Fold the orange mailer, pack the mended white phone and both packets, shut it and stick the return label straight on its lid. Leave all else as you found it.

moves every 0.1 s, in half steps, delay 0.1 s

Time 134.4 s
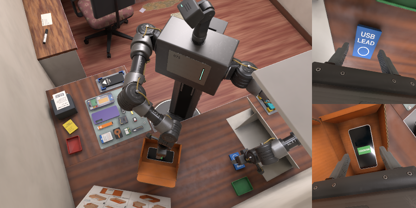C563 R516819338487599502520501598073e483723367 L631832328495599513405500468072e683733338

R385484534499516496500
R382492534499518496500
R385496534500518497500
R385496534500516497500
R386498535500516497500e406492560
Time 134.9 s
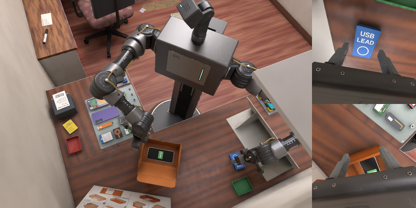C563 R485815347490600502535501594073e453718378 L631831328495599513405500468072e683733338

R386502535497518497500e413492565
R386504535497518497500
R386506538499516496500
R385506539500516497500
R385506537499516499500
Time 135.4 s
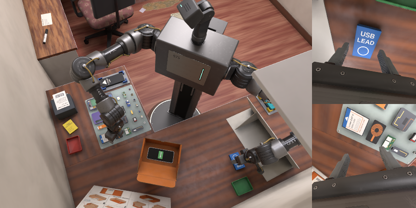C563 R453816356494600502549501587073e429717396 L631831328495599513405500468072e683733339

R386506535497516497500e448500571
R388506537497516497500
R388504537499518499500
R388506537499518499500
R386506535497516497500
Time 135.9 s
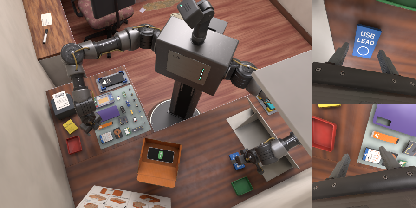C563 R422818366497600501563501578073e414719416 L631831328495599513405500468072e683733339

R386508535497516497500 L500502500
R393516534499514499500 L500512500
R402528532499512499500e487534525 L499524499
R418542525e492544512 L499530499
R437552519 L496530498
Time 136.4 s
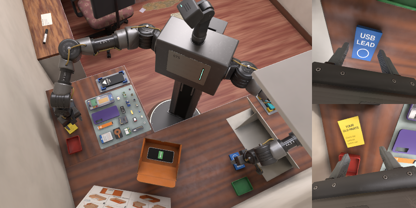C563 R393823376500600500572500569073e408725428 L630835328495599513405500468072e682734338

R455548513 L497524500
R471534510 L500516500500502500479
R486518505
L500502500500500500500
hold
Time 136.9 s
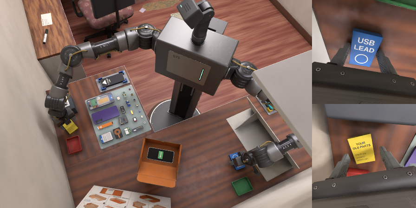C563 R384832379500600500572500569073e409733427 L630839327496599513405500469059e680736336

hold
hold
hold
L500500500500500500490
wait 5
L501500501
hold
hold
L501500501
hold
hold
L494482500
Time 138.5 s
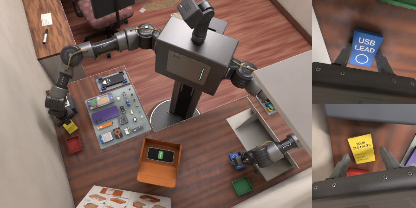C563 R384832379500600500572500569073e409733427 L630839327496599513405500469056e680736336

L489460499
L479432500
Re500498500 L466414504500498500500e493466493
L443416506501490499500
L418436504501482499500
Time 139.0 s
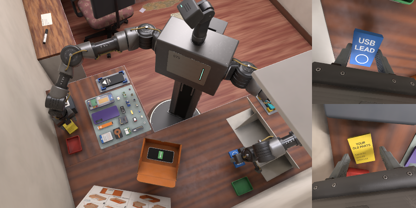C563 R384832379500600500572500569073e409733427 L624824328495599512406500467056e681731336

L398462503503474500500
L386484505501468501500
R500500500 L383494508500466500500e397488437
L382494509500464500500e393484441
L383492508500464503500
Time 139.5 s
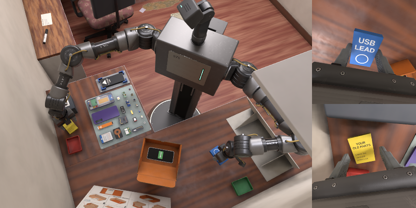C563 R384832379500600500572500569073e409733427 L595816330493599511418501443056e659726321

L383494508500466503500
L385494507500466500500
L382496507500464500500
L382498507500462500500e385500483
L385500507499460501500e386498493
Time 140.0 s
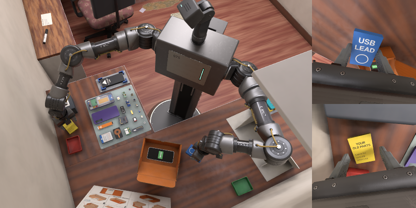C563 R384832379500600500572500569073e409732427 L563815332489599508442501419056e628725310

L385502507499460501500e387504500
L385504507499460501500e388508507
L385506507500460503500e392510514
L391510507500464503500
L413516508500478500500
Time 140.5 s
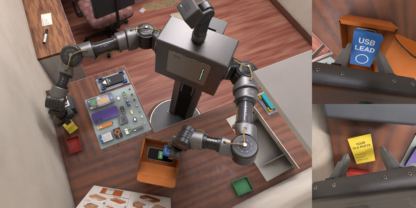C563 R384832379500600500572500569073e409732427 L531816334486599504476500403056e596726311

L442520507
L473514503
hold
L503500500
hold
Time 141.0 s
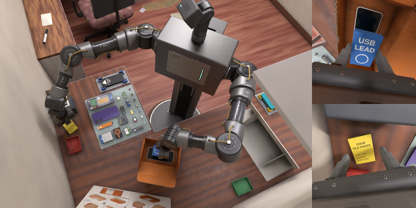C563 R384832379500600500572500569073e409732427 L520820335486599503483500402056e583730314

hold
hold
L500516500
L501532499
L503544500
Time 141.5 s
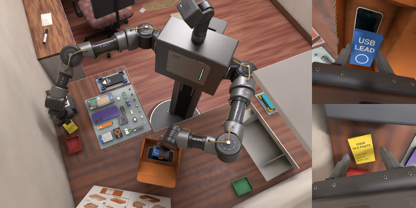C563 R384832379500600500572500569073e409732427 L520822335487599503483500402056e583731314

L500550500
L499550501499500501500
L501542501
L503530500
L500520500
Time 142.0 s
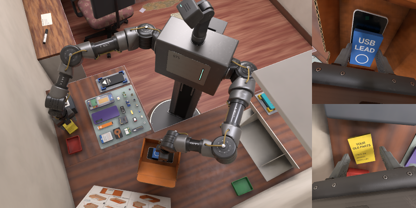C563 R384832379500600500572500569073e409732427 L520835335486599502482500402056e582740315

L500510500
L500504500500500500512
L500502500
hold
hold
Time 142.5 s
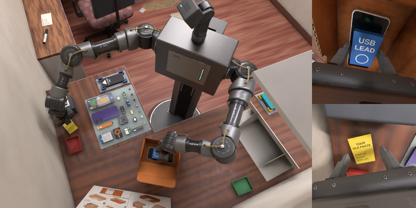C563 R384832379500600500572500569073e409732427 L520837335486599502482500402068e582743315

hold
hold
L501470501e500474497
L506440503e505448493
L515418502
L532412503501500504500
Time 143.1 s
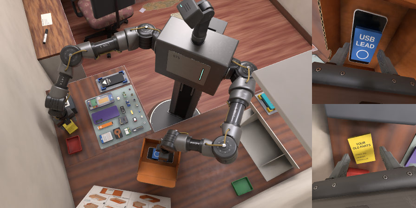C563 R384832379500600500572500569073e409733427 L520830335486599502482500402068e583737315

L562434498504500510500
R501500499 L592468495505500514500
R502510496 L608490491503500516500
R502520496 L611496492502500517500
R499526496 L609496493505500517500e662510507
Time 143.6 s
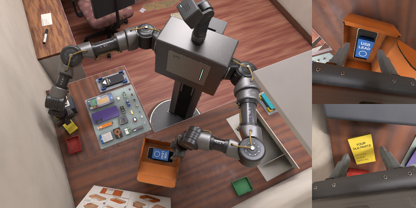C563 R384833378500600500572500569073e409733427 L539816334476597504483500402068e609730309

R499526496 L602496494503502516500
R499522499 L584496494504500513500
R500514497500500500480 L561498496502500509500
L533500497501500504500
R499504501
